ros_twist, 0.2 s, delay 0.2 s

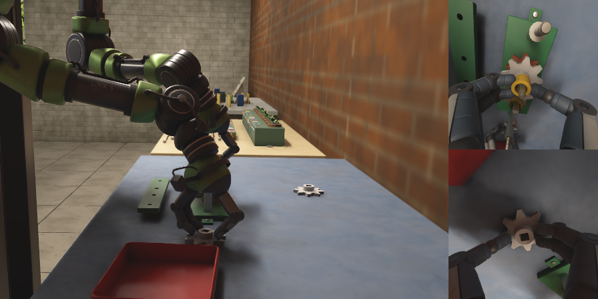R 379 -226 10, 0 0 -100, -82 57 0, 35, tips 0 -26 129, 12 26 131, -12 26 131. L 381 27 78, 0 0 -100, 99 14 0, 19, tips 0 17 128, 12 -19 130, -12 -18 130. Base. Camera 388 -1014 320, 3 98 -18, 100 -2 2

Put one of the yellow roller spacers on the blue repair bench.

right_twist: {linear: {x: 0.000, y: 0.008, z: 0.163}, angular: {x: 0.00, y: 0.00, z: 0.22}}
right_gripper: {position: 0.036}
right_thumb: {thumb_x: 0.000, thumb_y: 0.000, thumb_z: 0.000}
right_index: {index_x: 0.000, index_y: 0.000, index_z: 0.000}
right_middle: {middle_x: 0.000, middle_y: 0.000, middle_z: 0.000}
left_twist: {linear: {x: -0.002, y: -0.002, z: 0.121}, angular: {x: 0.00, y: 0.00, z: 0.00}}
left_gripper: {position: 0.004}
left_thumb: {thumb_x: 0.000, thumb_y: 0.000, thumb_z: 0.000}
left_index: {index_x: 0.000, index_y: 0.000, index_z: 0.000}
left_middle: {middle_x: 0.000, middle_y: 0.000, middle_z: 0.000}
cmd_vel: {linear: {x: 0.000, y: 0.000}, angular: {z: 0.00}}
